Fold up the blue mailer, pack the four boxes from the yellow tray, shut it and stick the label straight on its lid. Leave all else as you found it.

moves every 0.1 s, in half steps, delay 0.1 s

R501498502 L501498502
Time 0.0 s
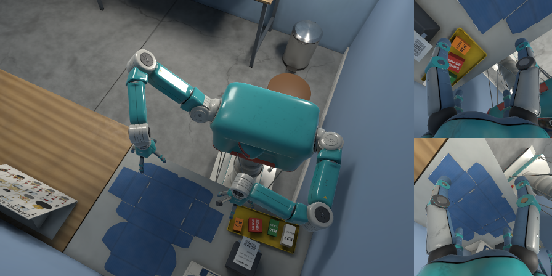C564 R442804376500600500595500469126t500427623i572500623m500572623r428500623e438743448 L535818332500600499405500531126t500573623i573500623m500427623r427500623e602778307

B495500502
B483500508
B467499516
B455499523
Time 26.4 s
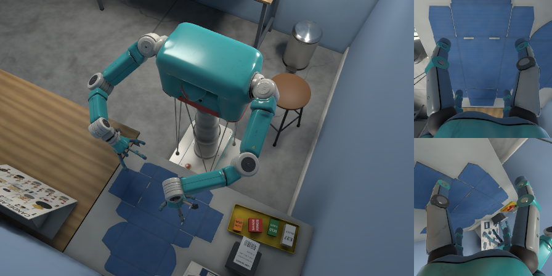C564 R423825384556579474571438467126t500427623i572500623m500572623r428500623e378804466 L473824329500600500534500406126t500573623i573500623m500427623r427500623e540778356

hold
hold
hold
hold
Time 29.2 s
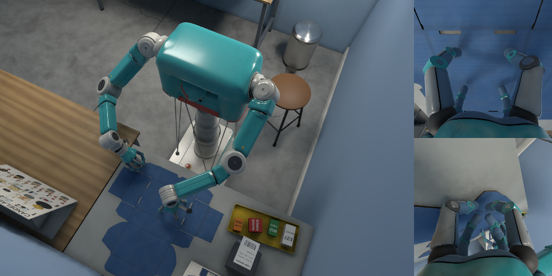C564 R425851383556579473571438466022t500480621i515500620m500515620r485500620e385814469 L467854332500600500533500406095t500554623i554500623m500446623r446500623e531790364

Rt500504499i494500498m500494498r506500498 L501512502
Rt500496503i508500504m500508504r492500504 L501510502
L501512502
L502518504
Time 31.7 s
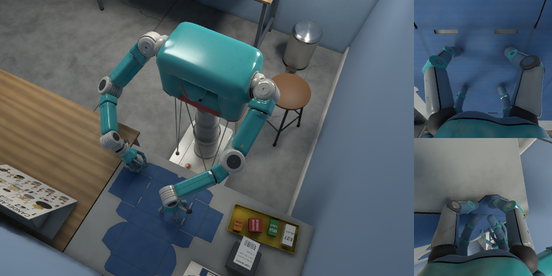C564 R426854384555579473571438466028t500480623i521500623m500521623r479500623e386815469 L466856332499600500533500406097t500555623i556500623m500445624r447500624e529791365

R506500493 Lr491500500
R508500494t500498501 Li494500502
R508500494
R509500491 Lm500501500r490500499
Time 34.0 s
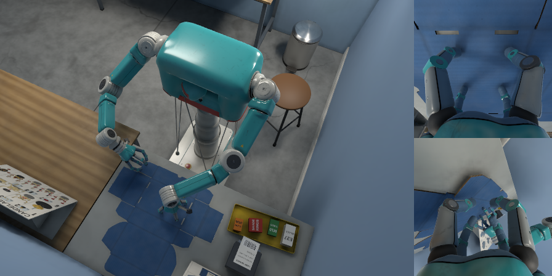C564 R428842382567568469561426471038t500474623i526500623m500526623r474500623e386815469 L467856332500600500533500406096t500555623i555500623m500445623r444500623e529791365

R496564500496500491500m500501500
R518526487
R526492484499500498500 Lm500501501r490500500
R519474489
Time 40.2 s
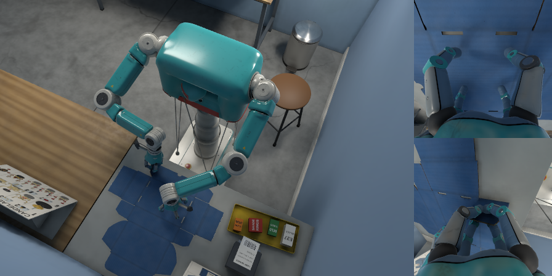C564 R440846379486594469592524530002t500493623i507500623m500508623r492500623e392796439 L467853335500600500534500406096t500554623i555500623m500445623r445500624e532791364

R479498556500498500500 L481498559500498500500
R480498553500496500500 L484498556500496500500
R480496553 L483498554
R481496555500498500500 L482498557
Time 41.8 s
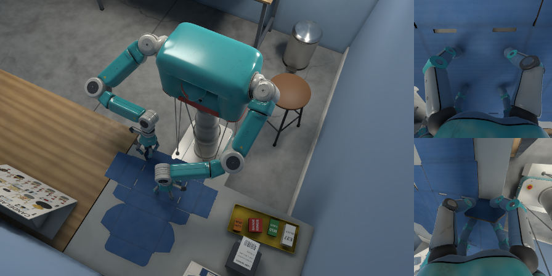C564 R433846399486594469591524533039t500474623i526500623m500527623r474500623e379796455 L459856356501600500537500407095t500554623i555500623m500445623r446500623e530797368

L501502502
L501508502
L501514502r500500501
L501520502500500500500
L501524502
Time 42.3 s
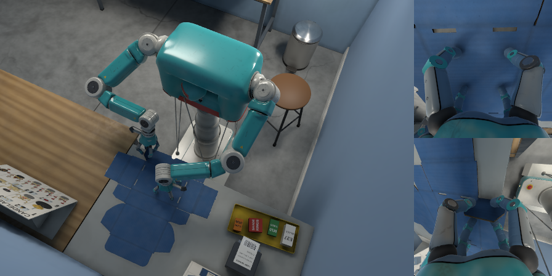C564 R433846399486594469591524533039t500474623i526500623m500527624r474500623e379796455 L459856356500600500537500407096t500554623i555500623m500445623r446500622e530797368

L501526502t500501500r499500501
Li499500501
Li498500501r498500501
hold
Lr497500501
R498492496501500497500t500504500i496500500m500495499r504500500 Li497500502m500501501
R491456491500504496500t500505500m500494499 L503530503
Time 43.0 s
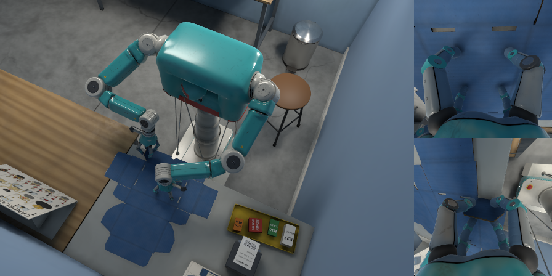C564 R433845399486594469591524533039t500474623i526500623m500527624r474500623e379796455 L459856355499600500537500407096t500554623i556500622m500445623r447500623e530797368

R483424481500508491500i496500500r504500500 Lr496500501
R468440464503518477500t500503499i496500499m500495499r504500499 Li496500502
R453474445504530461500t500509496i487500495m500487495r513500495
R444492435505536454500t500502499i497500499m500497499r503500499 Lr495500501
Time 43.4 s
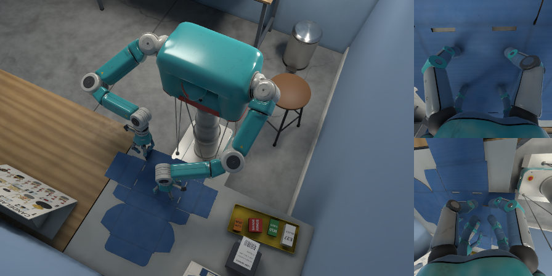C564 R428834394495596471596512524028t500479623i521500623m500520623r479500622e376790455 L459856355499600500537500407097t500555623i556500623m500445623r447500623e530797368

R443496434505536454500t500506498i492500497m500492497r508500497 Lm500502501
R443496434503536454500t500495503i505500503m500506503r495500503 Li495500502
R441498434503536454500t500496502 Lr494500501
R443498434503536454500
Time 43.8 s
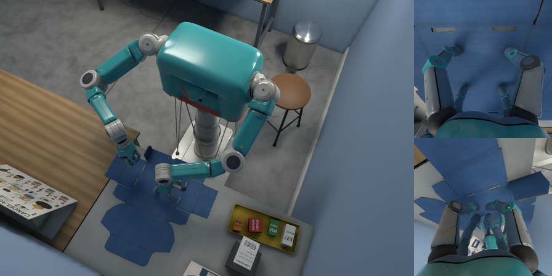C564 R417833380521594472597477497020t500482622i516500621m500516621r484500621e375791459 L459856355499600500537500407097t500555623i556500623m500445623r447500623e530797368

R443498434503538454500i503500501r497500501 Lm500502500
R444500435503538454500 Li494500502r493500501
R442502436505536454500
R449510442503536454500
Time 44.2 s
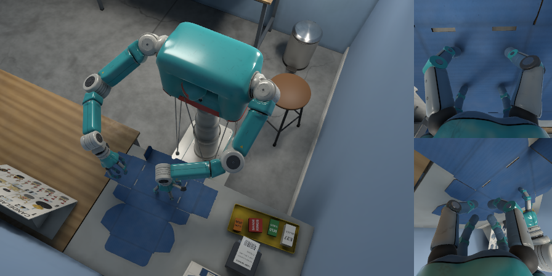C564 R406832366544583466579446471028t500479623i520500623m500520623r480500623e378794456 L459856355499600500537500407097t500555623i556500623m500445623r447500623e530797368

R456522452503534459500
R465548466506522480500 Li493500501r492500500
R477568478509508500500
R486578489509502511500 Lr491500500
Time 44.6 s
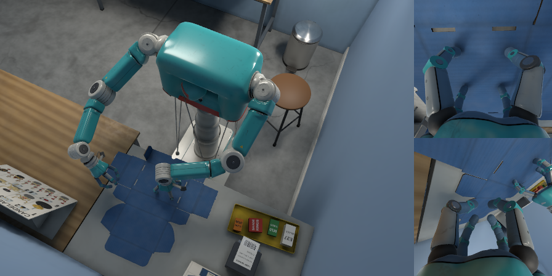C564 R398839357554574460559432456028t500479623i521500623m500520623r479500623e384797450 L459856355499600499537500407096t500555623i556500623m500446623r447500623e530797368

R490576498508500512500
R496550500 Lr491500500
R497518499
Li492500502r490500500
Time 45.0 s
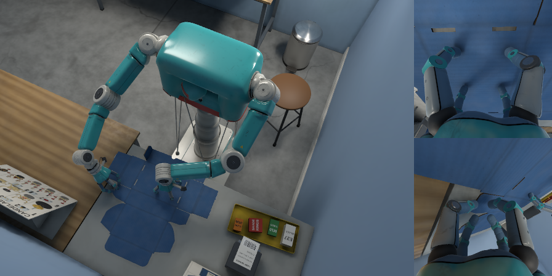C564 R397852356550578463563438453028t500479623i521500623m500520623r479500623e389799445 L459856355499600500537500407096t500555623i556500623m500446623r447500623e530797368

hold
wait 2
R498502496 Li492500502r490500500
R496504495 Lr489500500
R498502495 Li491500502
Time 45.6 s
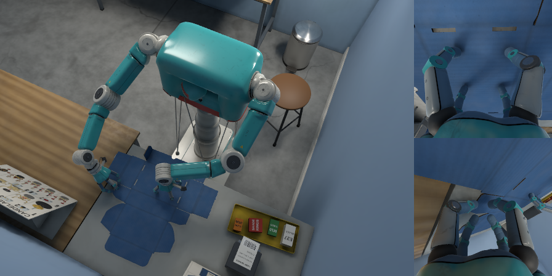C564 R396852356549578463563438453028t500479623i521500623m500520623r479500623e389799445 L459856355499600500537500407096t500555623i555500623m500446623r447500623e530797368

Lr489500499
Lm500500501
Lr489500499
hold
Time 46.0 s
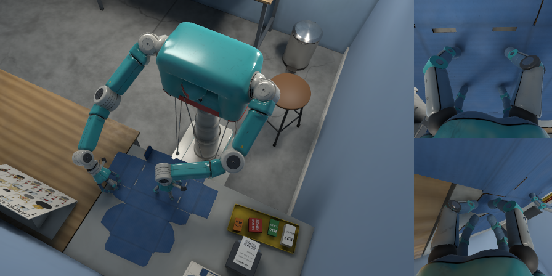C564 R396853356549578463563438453028t500479623i521500623m500520623r479500623e390799444 L459856356499600500537500407096t500555623i555500623m500446623r446500623e530797368

R499504498
R497508499 L501530502i491500501r488500499
R497512499 Lm500499500
R499500498
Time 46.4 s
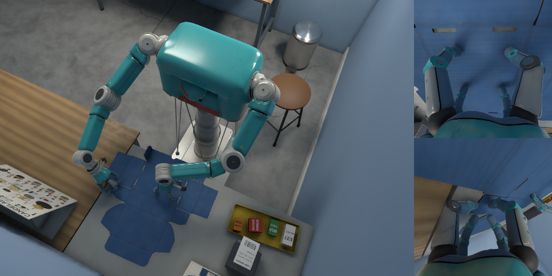C564 R396853356549578463563438453027t500480623i521500623m500520623r479500623e390799444 L459856356499600500537500407096t500555623i555500623m500446624r446500623e530797368

Rt500498501
Lt500499500
Lm500499500r491500499
Lr492500499
hold
Lm500499500
R501500497 Lr493500500
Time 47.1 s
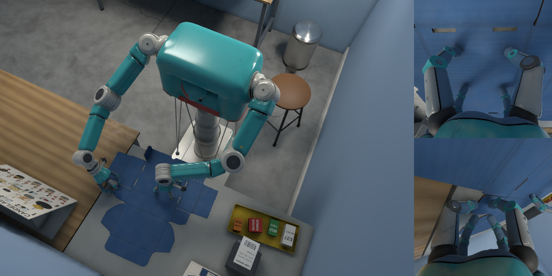C564 R396853356549578463563438453028t500479623i521500623m500520623r479500623e390799444 L459856356500600500537500407096t500555623i555500623m500446623r443500623e530797368

R505500496
R508502494 Lr494500500
R508502494 Li490500501
R508500494 Lr495500500
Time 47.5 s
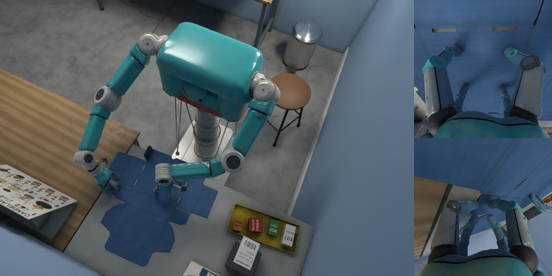C564 R398853355549578463563438453027t500480623i521500623m500520623r479500623e390799444 L459856356500600500537500407096t500555623i555500623m500446623r443500623e530797368

R499500498
R497502499 Lm500498500
Li490500502r496500501
hold
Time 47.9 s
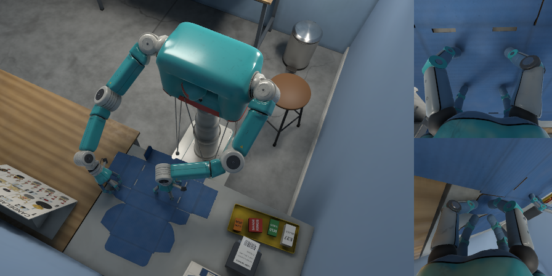C564 R398853355549579463563438453028t500479623i521500623m500520623r479500623e390799443 L459856356499600500537500407096t500555623i555500623m500446623r443500623e530797368

Lr497500501
Li489500502
hold
R503502497 Lr497500501
R506502495503502501500 Lm500498501r498500501
R506494495499500498500
R505486496497500493500
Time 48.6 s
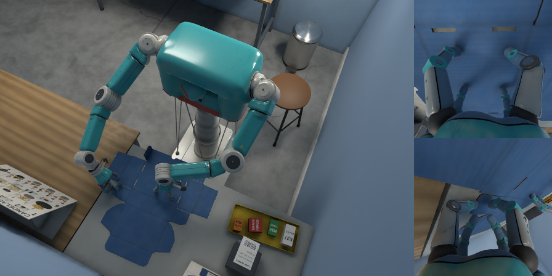C564 R398853355549579463563439452029t500478623i521500623m500520623r479500623e391799443 L459856355500600500537500407096t500554623i555500623m500445623r444500623e530797368

R506472495492500488500 Li488500502r499500501
R509458496488500483500t500504499
R518452492485500481500
R525456488486500480500t500504498i503500500m500503500r497500500 Li488500501
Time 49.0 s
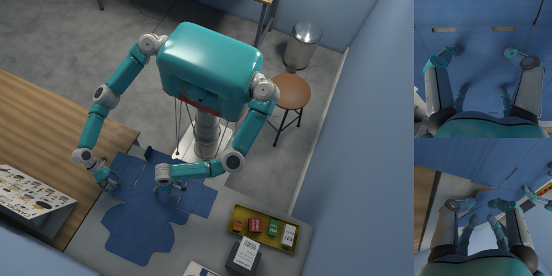C564 R399846355555572458557431456033t500474625i521500623m500520623r479500623e389800446 L459856355500600500537500407096t500554623i555500623m500445623r444500623e530797368

R513470494t500500498i507500500m500507500r493500500 Lr500500501
R489494501500498500500t500499498 Lm500498500
R473536508500500500500t500497499
R477570506497500493500t500497500 Li487500501r501500501
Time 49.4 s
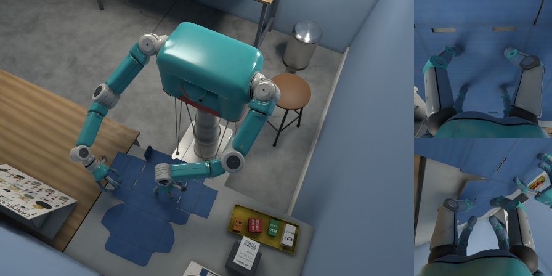C564 R399842355558568456554427459037t500475622i526500623m500526623r474500623e387800447 L459856355499600500537501407096t500554623i555500623m500445624r444500623e530797368

R502560499497500493500t500498501
R523518487497500497500
R522488486 Lr502500501
R516472486
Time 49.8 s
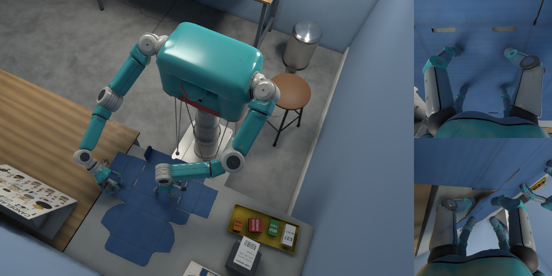C564 R400851354561564454551423461041t500472623i527500623m500527623r472500623e392803445 L459856355499600500537500407096t500554623i555500623m500445623r444500623e530797368

R521456484 Lm500498500
R534446482 Li486500501
R548450476 Lr503500501
R557462472e503490488
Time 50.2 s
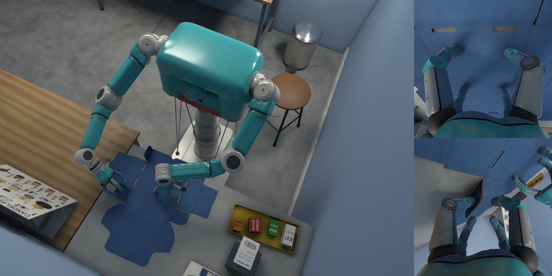C564 R406841351561565454551424461042t500471624i527500623m500527623r472500623e390802446 L459856355499600500537500407096t500554623i555500623m500445623r444500623e530797368

R567480469
R567500469t500502499 Lr504500501
R565522473
R555542475t500502499 Lt500501500i485500501
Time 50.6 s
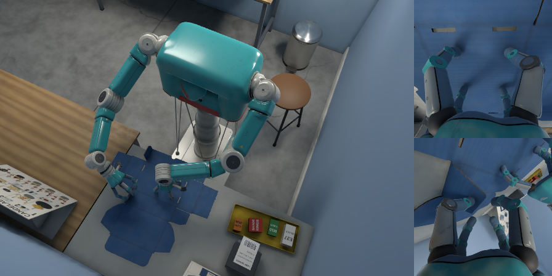C564 R420839345561564454551423461042t500472623i528500623m500527623r472500623e393801442 L459856355499600500537500407096t500554623i555500623m500445623r444500623e530797368

R538552483
R524554489t500501500 Lr505500502
R511540495
Lm500499500
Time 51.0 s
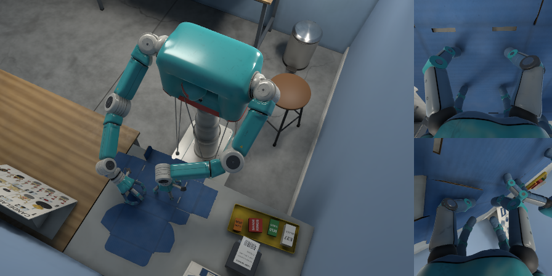C564 R428849342561564454551423461039t500474622i528500623m500527623r472500623e401804438 L459856355500600500537500407096t500555623i555500623m500445623r444500623e530797368

R499504498t500497502 Lr506500502
Rt500496502
R499500498t500493502i502500500m500502500r498500500 L503528501t500498500i487500501m500502500r506500501
R496464500t500482502i510500500m500511500r490500500 L508498494503496501500t500489500i486500500m500511500r512500500
R489416501t500470501i519500500m500519500r481500500 L516462482504488505500t500488500i487500500m500512500
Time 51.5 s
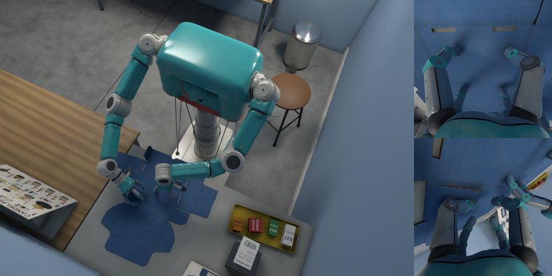C564 R428849342561564454551423461040t500475622i528500623m500528623r472500623e402805438 L459856356499600500537500407095t500554623i555500623m500446623r444500623e530797368

R490400511501494506500t500462497i525500500m500525500r475500500 L525448464510474513500i488500500m500512500r512500500
R500416524502484514500t500477498 L537458455516458521500t500495500i488500500m500512500r512500500
R509452529503472525500t500494499 L545478444521450526500t500497500i488500500m500512500r512500500
R514482526505462535500t500505501 L546484437521450528500t500496500i488500500m500512500r512500500
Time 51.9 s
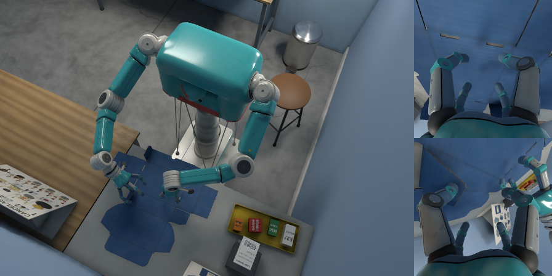C564 R427832345560569459559428464099t500439622i551500624m500551624r449500624e395799439 L465848348487599508557514419070t500543623i538500623m500460623r459500623e540797364

R517498527505456540500t500506501 L546484437521450528500t500489500i488500500m500512500r512500500
R519504533505456540500 L547484439521450528500t500488500i488500500m500512500r512500500
R520508535505456540500e504468480 L547486439521448526500t500488500i494500500m500511500r511500500
R520508535507456539500 L545486440521448526500t500488500i495500500m500505500r506500500
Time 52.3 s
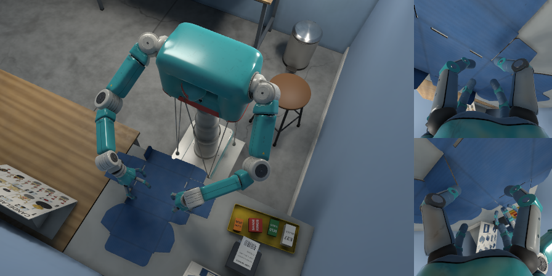C564 R430832352546586479586450486096t500445623i554500623m500554623r446500623e395792435 L475845334463592514577539449046t500532623i525500624m500473623r473500623e556801362

R519508533507458539500 L543488441521450528500t500496499i497500499m500502499r502500499
R522508534505458540500 L541494446521452526500t500494498i488500496m500510496r510500496
R519510533506456541500 L530520460515464518500t500496500i499500500m500502500r502500500
R519512531505456540500 L513550481507482510500t500495499i494500498m500506498r507500498
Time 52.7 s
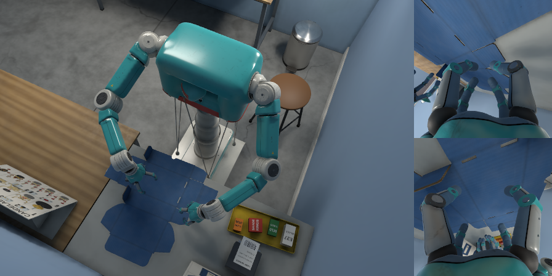C564 R434835359523597494597478514095t500445623i554500623m500554623r446500623e397787431 L483843321442581509579559485030t500524622i518500622m500481622r480500622e568806364

R517522527504462533500 L502546495502494504500t500491497i490500496m500510496r511500496
R515530524505472526500 L500518500500498500500t500500501i502500501m500499501r499500501
R511544519503484516500 Li506500502m500495502r495500502
R505554511 L501498502500500500500t500504502
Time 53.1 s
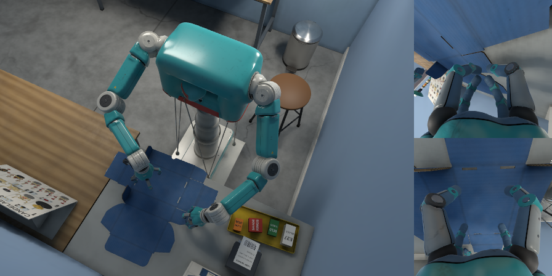C564 R437841365501600500593499537095t500445623i554500623m500554623r446500623e401785428 L484851320439579508578561491020t500518622i514500621m500485621r485500621e568809366

R502562505
R501560502 Lm500498501
R501540502500500500500
hold
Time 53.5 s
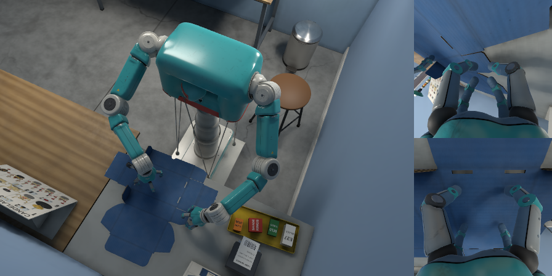C564 R437854365500600501592500538095t500445623i554500623m500554623r446500623e403791429 L484851320439579508578561491029t500521623i521500623m500479623r479500623e568809367

R501500502
R501498502
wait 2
R501496502
R502494504
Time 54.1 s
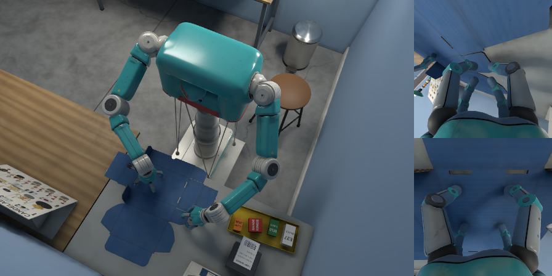C564 R437855365500600500592500538095t500445623i554500623m500554623r446500623e404792429 L484851320439579508578561490029t500521623i521500623m500479623r479500623e568809367

R502494504
hold
hold
hold
R501502502
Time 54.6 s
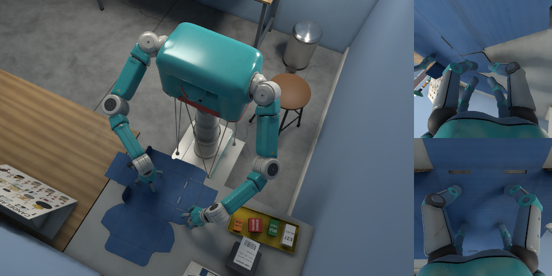C564 R437854366500600500592500538095t500445623i554500623m500554623r446500623e404792429 L484851320439579508578561490029t500521623i521500623m500479623r479500623e568809366

R501508502
R501512502
R501512502
R501518502
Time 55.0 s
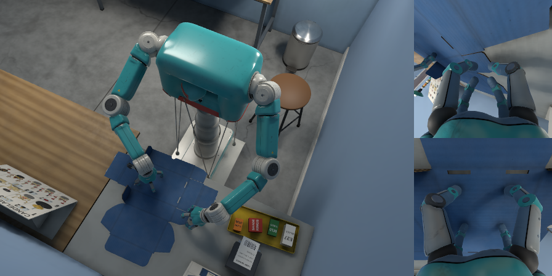C564 R437856366500600500592500538096t500445623i554500623m500554623r446500623e404792429 L484851320439579508578561490029t500521623i521500623m500479623r479500623e568809367

R501522502
R502526504
Rr498500500
R500526504
Rr497500501
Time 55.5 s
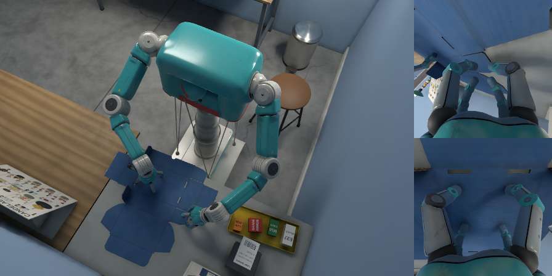C564 R437856365501600500592499539096t500445623i556500622m500555623r447500622e404793429 L484851320439579508578561490029t500521623i521500623m500479623r479500623e568809367

Ri498500501
Rr496500501
L499500498
R500530504 L499504498
Ri497500501r495500501 L499508498
Ri497500502 L497510499
